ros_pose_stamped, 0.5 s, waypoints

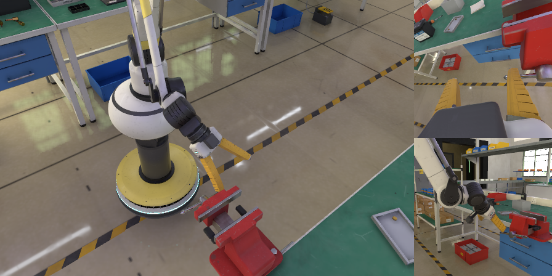R 420 -438 864, 70 -24 -67, -51 -83 -24, 111. Camera 401 -1038 1627, -8 70 -71, 99 14 2
pose: {position: {x: 0.4204, y: -0.4384, z: 0.8639}, orientation: {x: 0.867, y: -0.294, z: 0.403, w: 0.001}}
gripper: {position: 0.1110}

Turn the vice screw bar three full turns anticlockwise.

pose: {position: {x: 0.3699, y: -0.4848, z: 0.8008}, orientation: {x: 0.868, y: -0.289, z: 0.404, w: -0.010}}
